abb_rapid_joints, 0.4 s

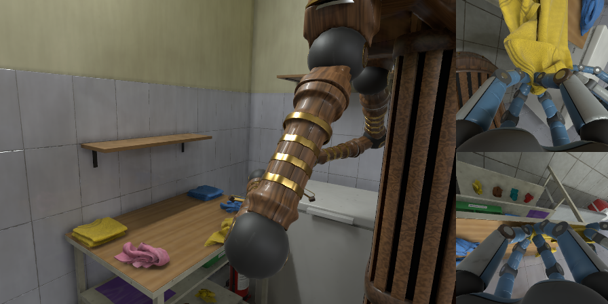R joints 93 59 -143 135 21 -52 0, 405 -152 124, 37 39 -84, 30 81 50, 2, tips 0 -9 179, 15 1 180, 0 12 179, -15 0 179. L joints 89 44 -143 132 -155 55 39, 385 1 132, 27 -56 -78, 83 -27 48, 4, tips 0 12 177, 14 0 177, 0 -12 179, -15 -1 178. Torso joints 528. Base. Camera -88 898 592, 57 -80 -17, -81 -59 3
T_ROB_R: MoveAbsJ [92.5,59.4,-143.0,135.3,20.7,-51.9,-0.2], vmax, fine, tool0;
T_ROB_R: g_MoveTo 2.0;
T_ROB_R: Set_thumb [0.0,-9.2,179.1];
T_ROB_R: Set_index [15.4,0.7,179.5];
T_ROB_R: Set_middle [0.2,12.4,178.8];
T_ROB_R: Set_ring [-14.9,0.4,178.9];
T_ROB_L: MoveAbsJ [89.0,44.0,-143.0,132.3,-155.5,55.4,39.4], vmax, fine, tool0;
T_ROB_L: g_MoveTo 4.4;
T_ROB_L: Set_thumb [0.0,12.4,176.7];
T_ROB_L: Set_index [13.7,-0.1,177.3];
T_ROB_L: Set_middle [0.3,-11.6,179.5];
T_ROB_L: Set_ring [-14.6,-0.8,177.8];
Set_torso [527.9];
Set_base [0.0,0.0,0.0];

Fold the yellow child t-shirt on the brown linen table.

T_ROB_R: MoveAbsJ [93.5,60.4,-144.1,136.9,20.2,-52.4,0.1], vmax, fine, tool0;
T_ROB_R: g_MoveTo 0.0;
T_ROB_R: Set_thumb [0.0,16.9,160.7];
T_ROB_R: Set_index [-21.0,0.2,153.1];
T_ROB_R: Set_middle [-0.1,-22.3,152.8];
T_ROB_R: Set_ring [20.1,-0.4,153.6];
T_ROB_L: MoveAbsJ [90.0,45.4,-144.2,134.0,-155.9,55.6,39.9], vmax, fine, tool0;
T_ROB_L: g_MoveTo 0.0;
T_ROB_L: Set_thumb [0.0,-7.7,162.9];
T_ROB_L: Set_index [-18.0,0.5,153.4];
T_ROB_L: Set_middle [0.0,24.6,151.3];
T_ROB_L: Set_ring [17.8,-0.5,153.4];
Set_base [-0.3,0.0,0.0];
